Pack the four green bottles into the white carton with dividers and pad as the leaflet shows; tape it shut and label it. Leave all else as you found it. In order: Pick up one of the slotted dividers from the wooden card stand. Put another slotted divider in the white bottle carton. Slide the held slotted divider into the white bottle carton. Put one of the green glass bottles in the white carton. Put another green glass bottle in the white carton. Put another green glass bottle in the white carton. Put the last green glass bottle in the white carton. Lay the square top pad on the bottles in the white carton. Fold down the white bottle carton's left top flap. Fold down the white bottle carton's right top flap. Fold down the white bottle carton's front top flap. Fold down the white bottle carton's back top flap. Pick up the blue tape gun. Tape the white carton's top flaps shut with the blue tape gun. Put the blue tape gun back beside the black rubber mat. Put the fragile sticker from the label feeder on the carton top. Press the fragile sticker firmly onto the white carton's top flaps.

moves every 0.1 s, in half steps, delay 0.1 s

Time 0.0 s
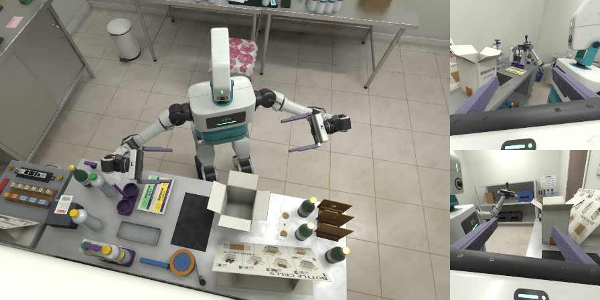C562 R440769376600507501499524403128e370817429 L566764409402507481480470593128e625815472

hold
R500496500 L500496500
R500488500e500488500 L500488500e500488500
R500476500e500474500 L500476500e498474501
R500464500e501464502 L500464500e498464501
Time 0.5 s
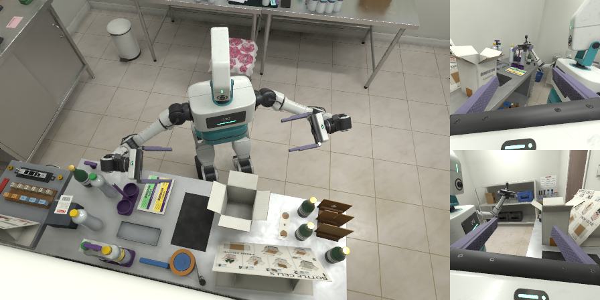C562 R440766376600507501500524403128e370814429 L566760409402507481480470593128e625812472

R500456500e500456500 L500456500e500456500
R500448500e498450497 L500448500e502450496
R500448500e496452498 L500448500e502452496
R500458500e500460500 L500458500e500460500
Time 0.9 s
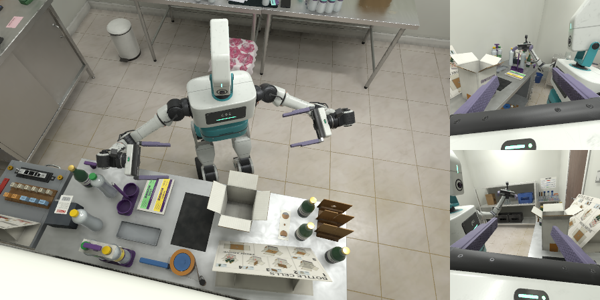C562 R440755376600507501499524403128e370803428 L566749409402507481480470593128e625801471

R500460500e500460500 L500460500e500460500
R500462500e500462500 L500462500e500462500
R500462500e500462500 L500462500e500462500
R500460500e500462500 L500462500e500462500
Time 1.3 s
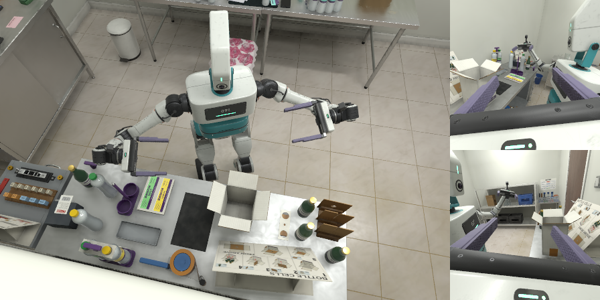C562 R440746376600507501499524403128e370795428 L566741409402507481480470593128e625792471

R500464500e500464500 L500464500e500462500
R500464500e500464500 L500464500e500464500
R500464500e500464500 L500464500e500464500
R500466500e501464502 L500464500e500464500
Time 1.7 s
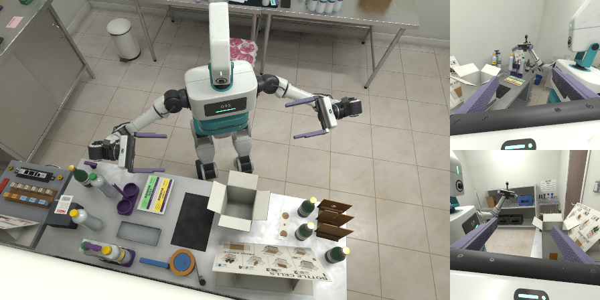C562 R440738376600507501499524403128e369786428 L566732409402507481480470593128e625784471

R500464500e501464502 L500464500e498462501
R500460500e502460499 L500460500e498460501
R500464500e501462502 L500464500e499462503
R500474500e502472503 L500474500e499470506
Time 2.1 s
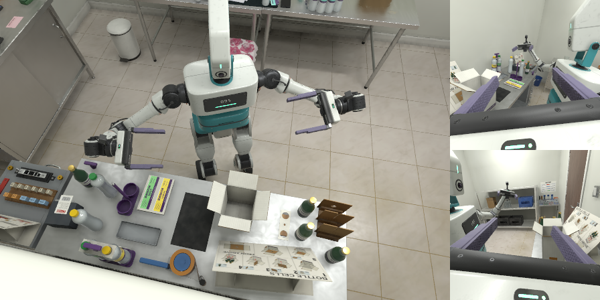C562 R440729376600507501500524403128e370778429 L566724409402507481480470593128e625775472

R500486500 L500486500e499482503
hold
hold
hold
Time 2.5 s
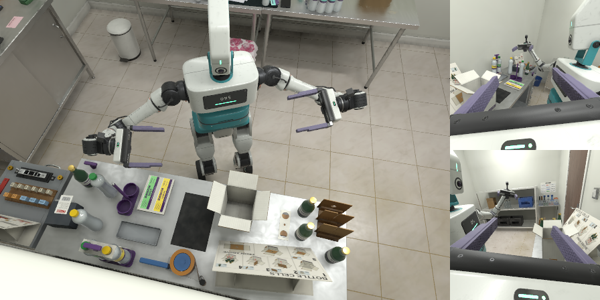C562 R440728376600507501500524403128e370776429 L566722409402507481480470593128e625773472

hold
hold
R504500499501500502500
R510504500503500505500e501496494
R518506502503498508500e505498487
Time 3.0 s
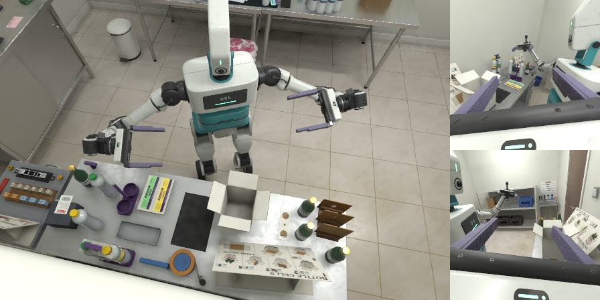C562 R441728376600509501499525403128e370775428 L566722409402507481480470593128e625773472

R527508504505498511500e506494484
R533510502506498513500e505490482
R538512503507500517500e506488477
R541514504508500519500e508486473
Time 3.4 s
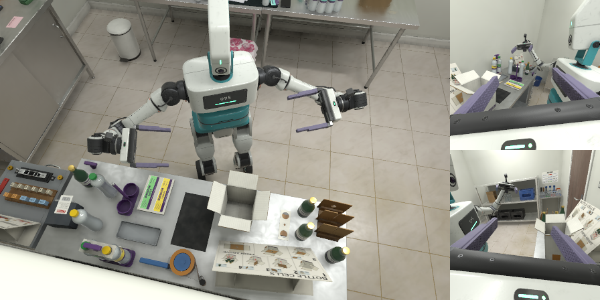C562 R448730377598519503498529404128e371773424 L566722409402507481480470593128e625773472

R544514504507502522500e510482472
R547516505507504524500e512478468
R547518505506506527500e510474469
R546518503506510527500e510470469
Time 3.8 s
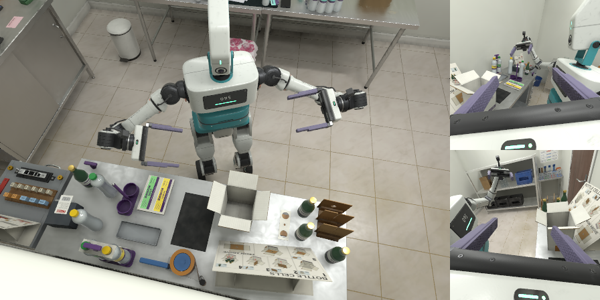C562 R459734378593537503489534406128e374768417 L566722409402507481480470593128e625773472

R540518502503512527500e510466472
R537518501501514526500
R533516499499518527500
R528514495496520527500e509458477
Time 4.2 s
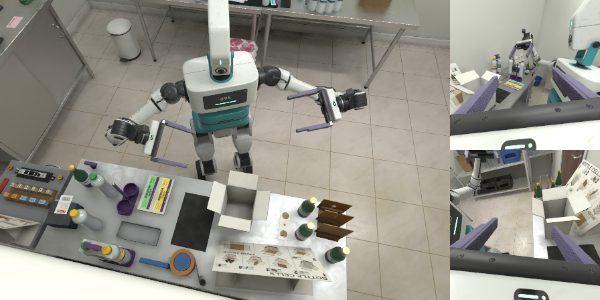C562 R467738378582557493472531409128e376760410 L566722409402507481480470593128e625773472

R522512493494522523500e506456484
R516510492493524522500e504456488
R512506489493526519500e503454491 L500500500
R509502489491526516500e501456494
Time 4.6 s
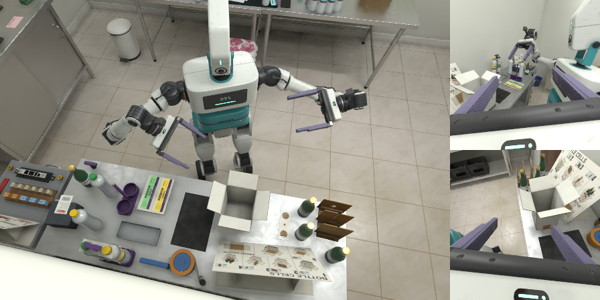C562 R471741376568569476450520415128e378750407 L566722409402507481480470593128e625773472

R505500489489524512500e502460499 Le500498500
R501498487488522511500e502466499
R498496487490520509500e500468500
R498494489490518507500e499470503
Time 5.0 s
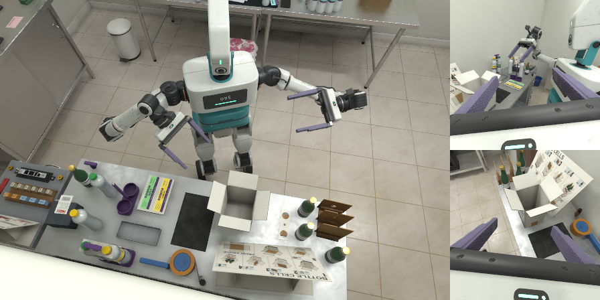C562 R472740374556572459435508424128e378741406 L566722409402507481480470593128e625773472

R496494491489516505500e499472506
R494494492491514504500e501476504
R497496495494510502500e501482504
R498498497497506502500
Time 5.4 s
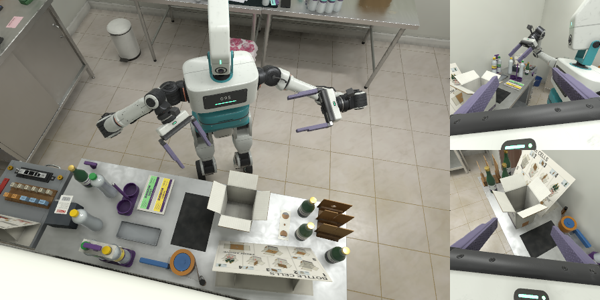C562 R471739372549571449427501432128e378736407 L566722409402507481480470593128e625773472

R499498498
hold
hold
L518530483497502485482
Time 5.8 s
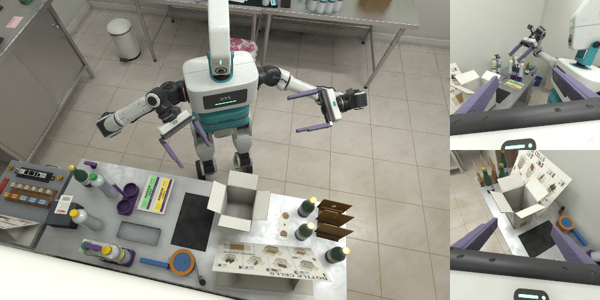C562 R471739372547571448426500432128e379736407 L566722409402507481480470593128e625773472

L537560465493504468465
L544568458494504463500
L542568459494504463460
L542568462494504463461
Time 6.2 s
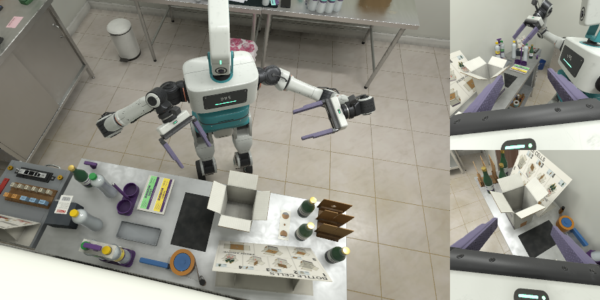C562 R471739372547571448426500432128e379736407 L575736401406531483477480595087e625768465

L544568461494506463460e502464474
L545568460494506463473e506456484
L546568461494506463500e504458485
L546566461495506465500e500464478
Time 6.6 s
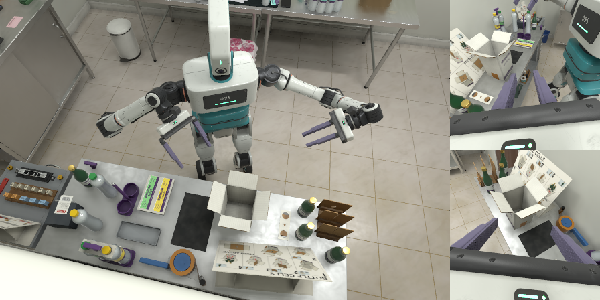C562 R471739372547571448426500432128e379736407 L585752392417555487478491597040e626760460

L547566459495508465500e497464478
L546568461496510462500e496464476
L543562464495508465500e497468481
L528536477498504479500
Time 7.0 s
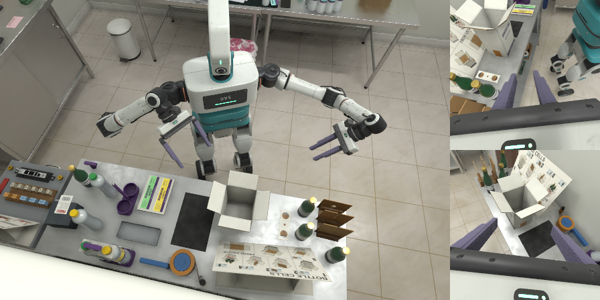C562 R471739372547571448426500432128e379736407 L595766384434575490484499599040e625752454

hold
L500502500499500498500
hold
hold
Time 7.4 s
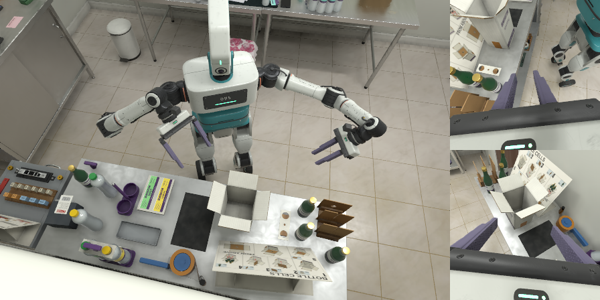C562 R471739372548571448426500432128e379736407 L597768383436577491485500599040e624752454

B500500505
B500500514
B500500525
L503500501 B500500534
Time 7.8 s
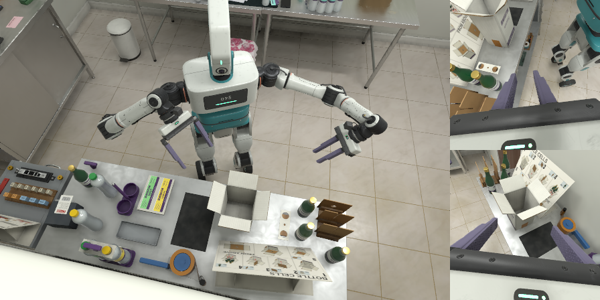C562 R475739371550571450429500429128e382736402 L601768387437577488481500598040e625752459

R502500499 B500500543
L501498502 B500500551
R503500501 L501500502500498500500 B500500559
L501500502 B500500565
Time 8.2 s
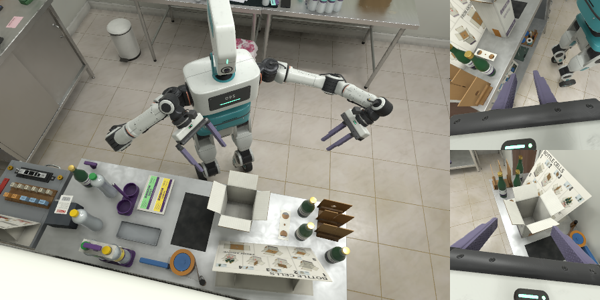C562 R494739370557571459441500419128e396736386 L615768406440577478465500594040e628752481

B500500570
B500500573
B500500576
B500500578
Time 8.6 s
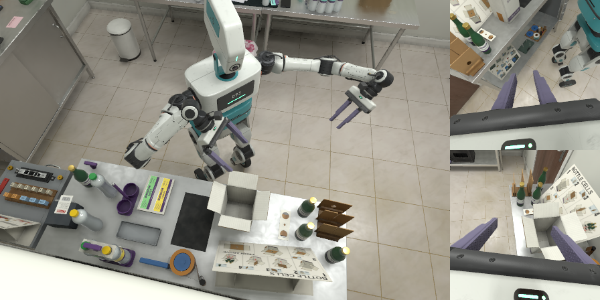C562 R519739373565571472461500408128e421736367 L629768436446577464444500583040e625752512

B500500578
B500500576
B500500573
B500500570
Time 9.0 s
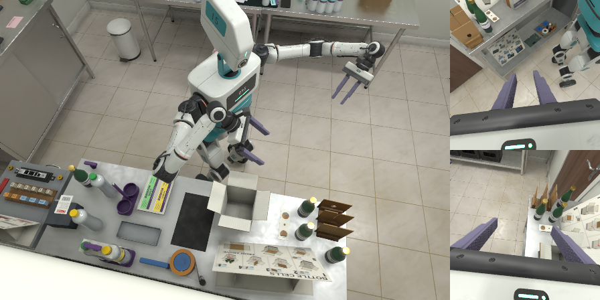C562 R545739383569571489484500401128e451736354 L637768470456576453426500568040e614752543

B500500565
B500500559
B500500551
B500500543
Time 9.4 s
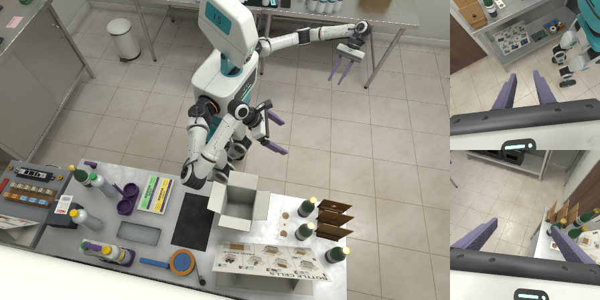C562 R563739395570571502502500400128e476736348 L637768497466576445415500553040e601752565

B500500534
R499500498 L499500498 B500500525
B500500515
R499500498 L501500497500502500500 B501500505
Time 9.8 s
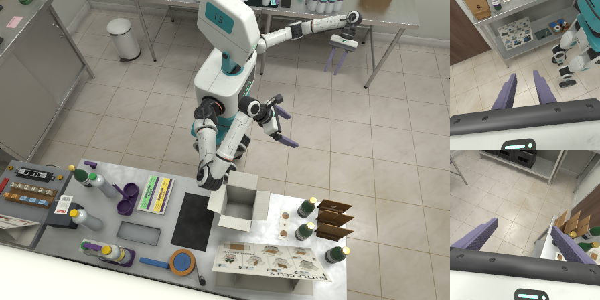C562 R570739401570571507511500401128e487736347 L635768509470576443411500546040e594752573

R499500498 L501500497 B506500500
B515500499
B526500500
B536500500
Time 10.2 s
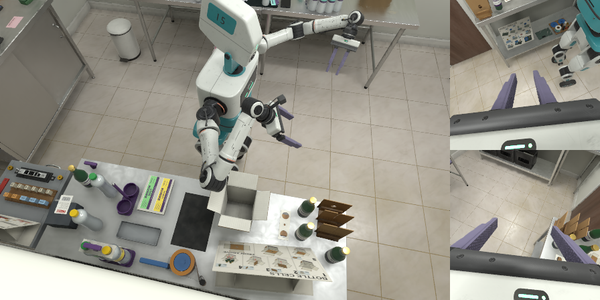C562 R575739398570571507510500401128e492736345 L641767506470576443411500546040e600752570

B545500500
B552500500
B557500501
B561500501
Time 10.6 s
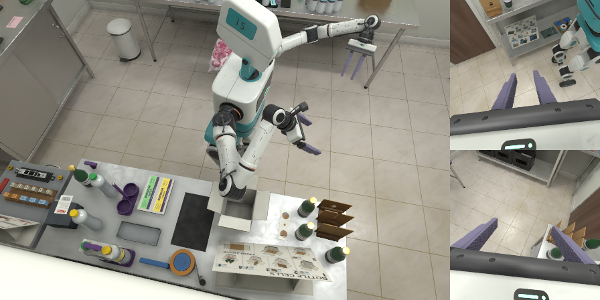C562 R596739389570571507510500401128e513736335 L662768496470576443411500546040e621752561

B564500500
B566500499
B565500500
B563500500
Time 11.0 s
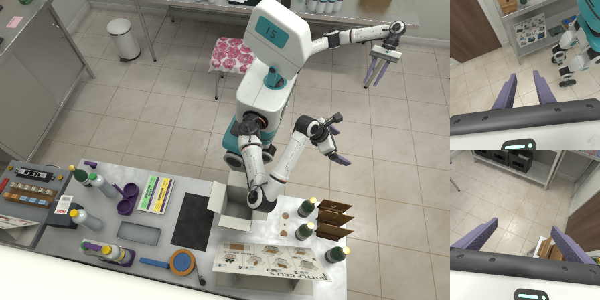C562 R623739377570571507510500401128e539736324 L689768484470576443411500546040e648752549

B559500500
B554500500
B547500500
B540500500
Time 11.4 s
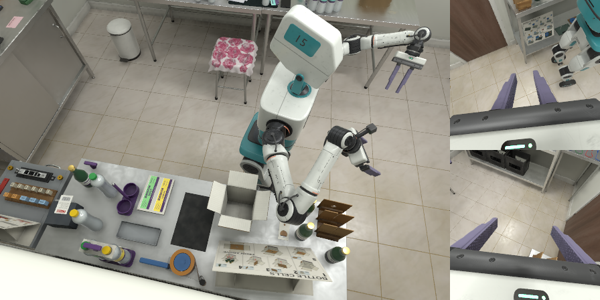C562 R645739366570571507511500401128e562736314 L711768474470576443411500546040e670752539

B531500500
B521500500
B510500500
B503500498
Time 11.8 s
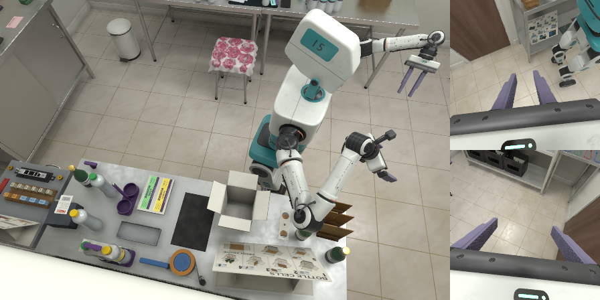C562 R655739362570571507511500401128e571736309 L720768470470576443411500547040e680752535

B500500493
B499500486
B500500478
R499500498 L501500497 B501500470
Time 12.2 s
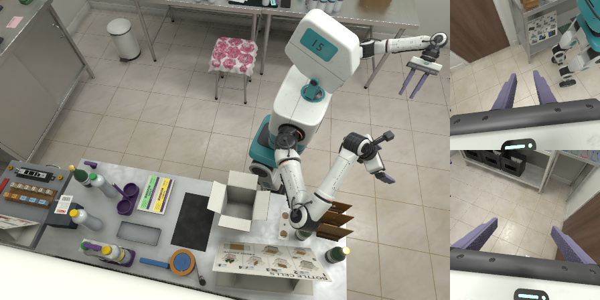C562 R651739360570571504506500400128e565736310 L721768465468576444413500550040e683752531

B501500463
R499500498 B500500457
B500500450
B500500444
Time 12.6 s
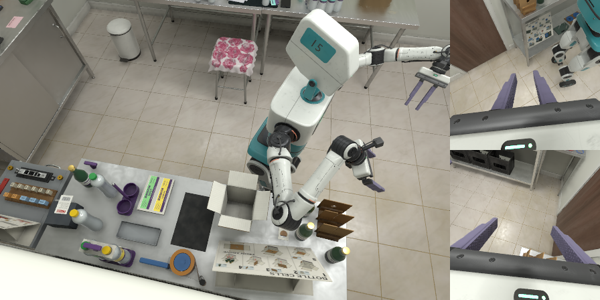C562 R638739350570571495493500400128e547736312 L722768445460576449421500561040e693752515

L499500498 B500500439
B500500435
B500500431
B500500427
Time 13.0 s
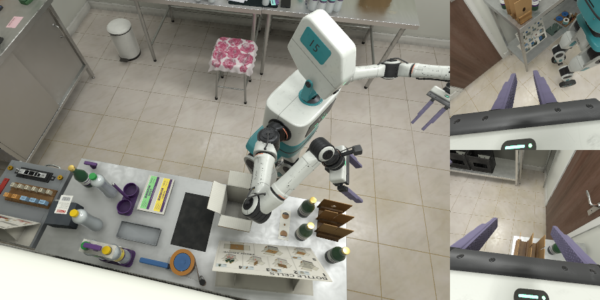C562 R618739340568571481473500404128e521736321 L719768415451576458435500576040e705752490

R497500499500502500500 B500500424
L499500498 B500500421
R500500500 B500500420
B500500419
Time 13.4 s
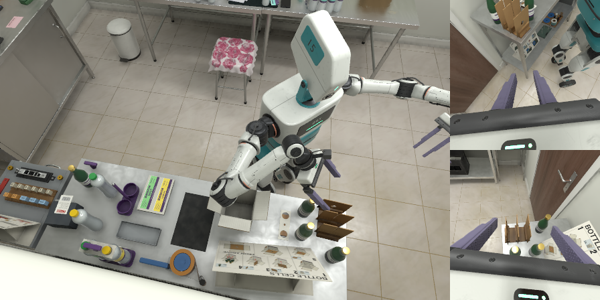C562 R590739333561571464450500414128e492736338 L707768381442576471455500589040e712752458

B500500419
B500500420
B500500422
B500500424
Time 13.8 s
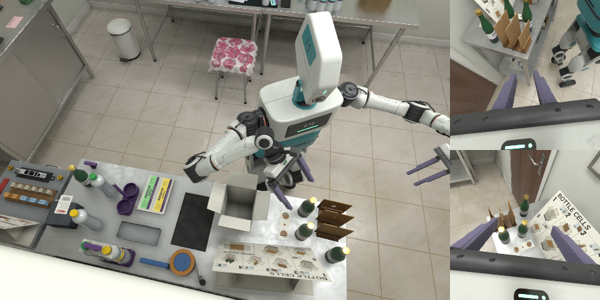C562 R562739333550571450430500429128e468736363 L687768351437576487479500598040e710752424

B500500426
B500500430
B500500434
B500500439
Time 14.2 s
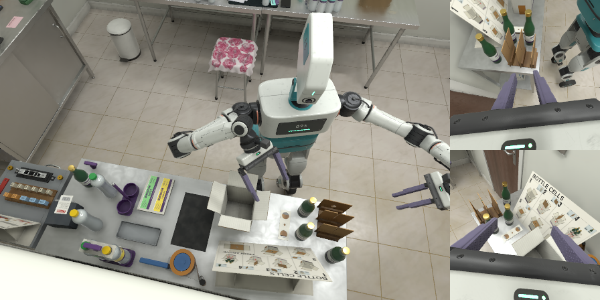C562 R537739339538571441416500446128e452736389 L663768329436576501501500600040e702752395

B500500444
L503500501 B500500449
B500500456
B500500463
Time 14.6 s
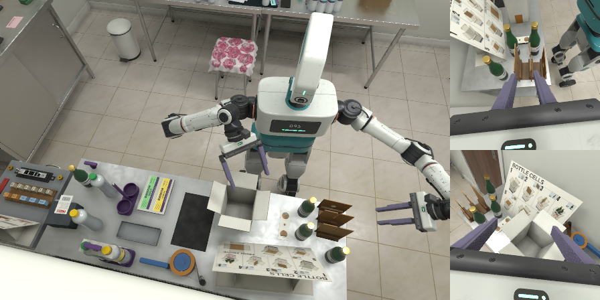C562 R521739346528571435408500460128e445736409 L643768317437576511517500599040e692752375

R502500499 B500500469
B500500476
R502500499500498500500 B500500484
L503500501 B500500492
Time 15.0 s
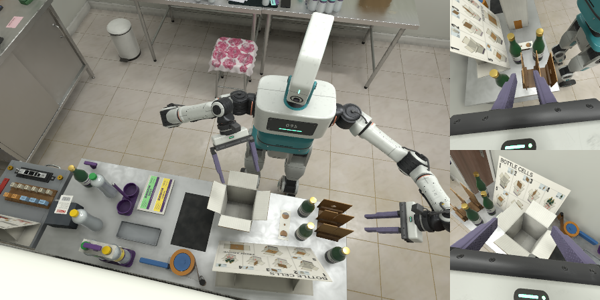C562 R513739351524571433406500467128e442736419 L633768312438576516524500597040e687752367

hold
hold
hold
hold
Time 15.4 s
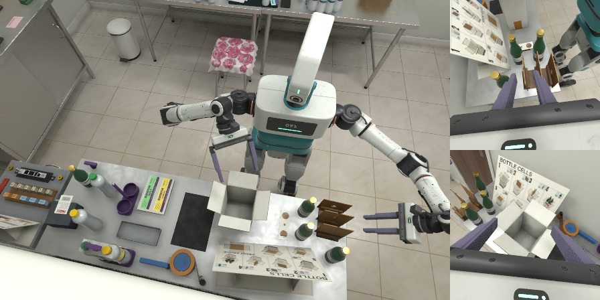C562 R513739351523571433406500467128e442736420 L633768312437576516525500597040e687752366

L487528499500500500497e508504509
L474556501e513510513
L471566500
L473560499
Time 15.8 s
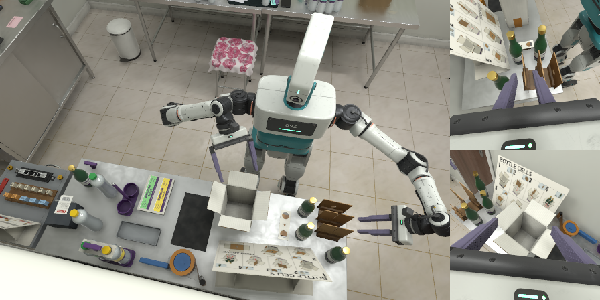C562 R513739351523571433406500467128e442736420 L629778312438577516525500597037e688754368

L483536500
hold
hold
hold
hold
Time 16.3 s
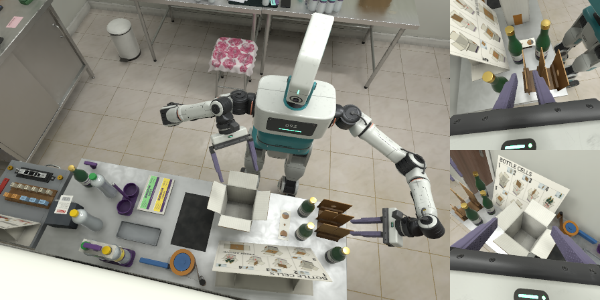C562 R513739351523571433406500467128e442736420 L626782312437576516525500597037e689756369

L500500500
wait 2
L491532501
L483560504
L483558504
L488540503
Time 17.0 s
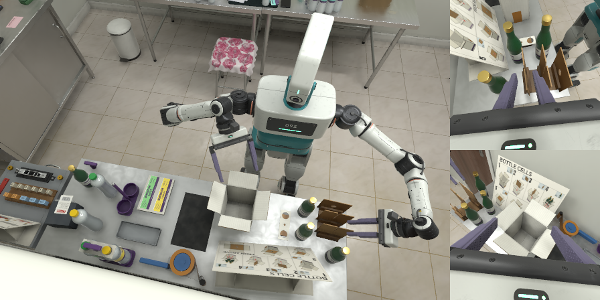C562 R513739351523571433406500467128e442736420 L624790312438576516525500597037e689760370

L494522502
hold
hold
L500500500499500498464
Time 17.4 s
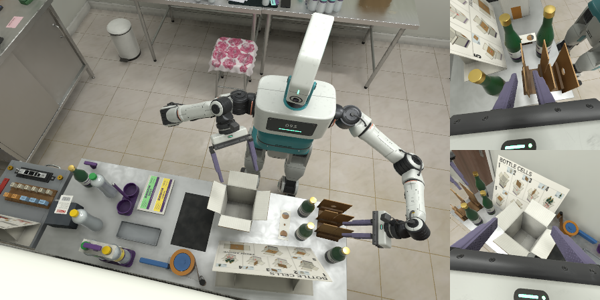C562 R513739351523571433406500467128e442736420 L623795313437576516525500597037e689761371

hold
hold
hold
hold
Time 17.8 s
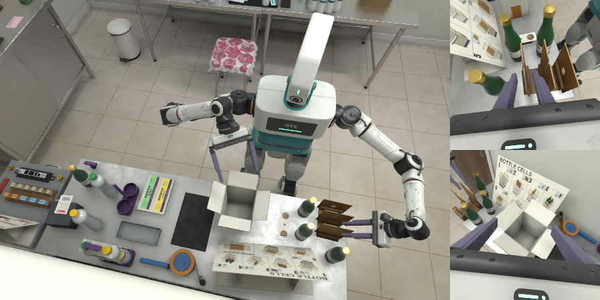C562 R513739351523571433406500467128e442736420 L623795313438577516525500597026e689761371

hold
R502500499501500497491 L500494500
R509496499499502484500 L500468500
R517492496499506469482 L498438501501500502500
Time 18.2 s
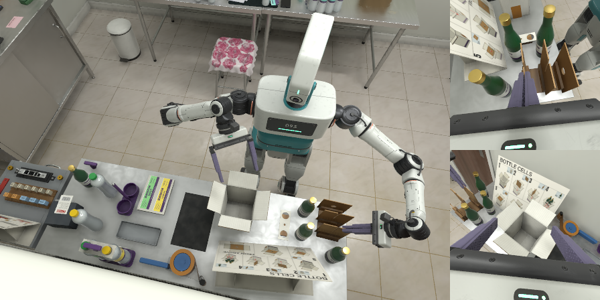C562 R514739351525570433406502467128e442737421 L623793313438577516525500597002e689760370

R519490497498506465500 L494420506504494502500
R521490495497506463491 L491412511507486503500
R522488497497506463500 L488406518511478505500
R521488498499506462491 L484400523513472508500
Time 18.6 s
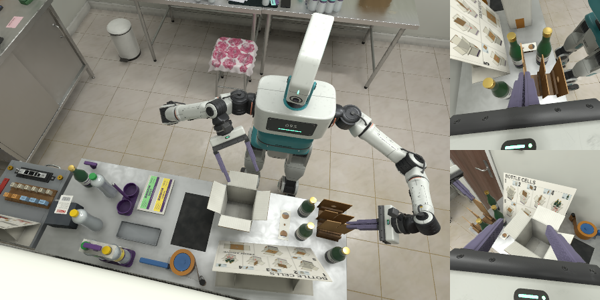C562 R518737350539560431408527471101e439742428 L622775314436575514517497598002e690754370

R519488497499506462500 L481398525514468510500
R518488495498504465488 L481400525515468512500
R519488497500502464500 L479404526515468512500
R519490497503500464487 L475412527516468509500
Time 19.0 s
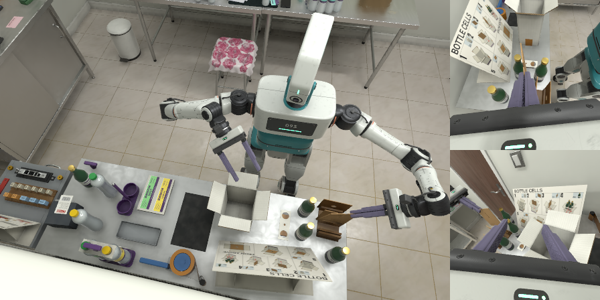C562 R522734349552547428418552475080e438745436 L618753320428570505493487599002e692749372

R519490497504500463500e496504537 L470420527516468509500
R518490498504498463487 L466430528516470513500
R519490499504498463500 L465442526517472515500
R519490499504498463487 L464452525518472517500
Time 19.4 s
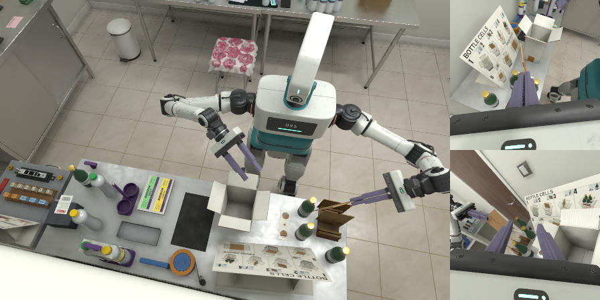C562 R526731348564532430436573476054e437746443 L611736326423564495472474592002e694744374

R518490498505496465500 L460458527518474517500
R519488499507496464491 L459462528518474517500
R520488501507496464500 L457466526520474518500
R521488503507494464500 L455472526520474518500
